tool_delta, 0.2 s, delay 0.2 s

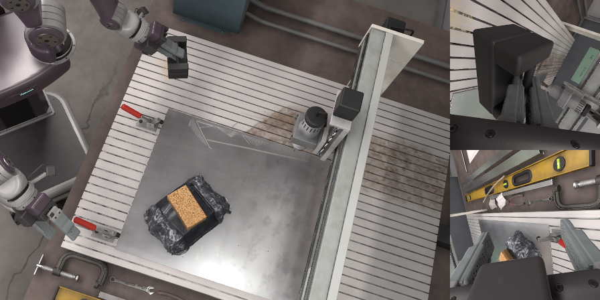R -248 1372 303, 58 66 -47, -68 72 17, 94. L 22 1413 852, 81 57 -14, 58 -81 4, 10. Camera 1563, 11 93 36, 99 -11 0

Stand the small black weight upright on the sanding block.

R500500500 L410524504495507493490
